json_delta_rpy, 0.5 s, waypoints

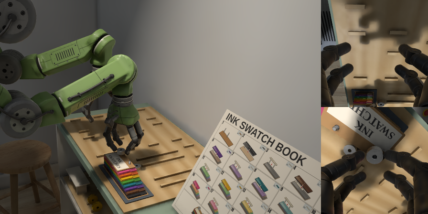R 399 -128 815, 6 5 -100, -62 78 1, 27, tips 18 -21 147, 18 22 147, -18 22 147, -18 -22 146. L 396 64 843, 0 0 -100, 100 0 0, 69, tips 18 42 147, 18 -42 147, -18 -42 147, -18 42 147. Base. Camera -11 -1059 1368, 46 80 -38, 88 -48 5

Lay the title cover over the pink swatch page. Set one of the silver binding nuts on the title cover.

{"right": {"position": {"x": -17.7, "y": 5.8, "z": 1.0}, "rotation": {"roll": 0.1, "pitch": -0.2, "yaw": 64.6}, "thumb": {"thumb_x": 0.0, "thumb_y": 0.1, "thumb_z": 0.0}, "index": {"index_x": 0.0, "index_y": -0.2, "index_z": 0.0}, "middle": {"middle_x": 0.0, "middle_y": -0.1, "middle_z": 0.1}, "ring": {"ring_x": 0.0, "ring_y": 0.2, "ring_z": 0.1}}, "left": {"position": {"x": -0.2, "y": 0.0, "z": 0.1}, "thumb": {"thumb_x": 0.0, "thumb_y": 0.2, "thumb_z": 0.0}, "middle": {"middle_x": 0.0, "middle_y": -0.8, "middle_z": 0.0}, "ring": {"ring_x": 0.0, "ring_y": 0.3, "ring_z": 0.0}}, "base": {"forward": 0.1, "left": 0.0, "turn_left": 0.0}}
